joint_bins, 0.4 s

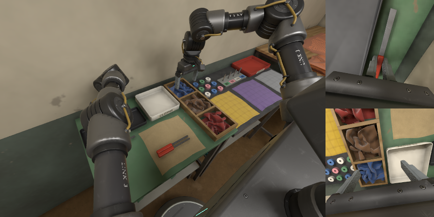R joints 125 32 -126 95 -72 28 149, 552 -299 160, 0 0 -100, 0 100 0, 110. L joints 95 -17 -147 26 -56 48 61, 706 55 14, 10 0 -100, 99 2 10, 15. Torso joints 681. Base. Camera 155 175 615, 52 -43 -74, -60 -80 5

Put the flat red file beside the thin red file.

128 128 128 128 128 128 128 255 131 131 131 137 131 126 132 17 128 128 128 128
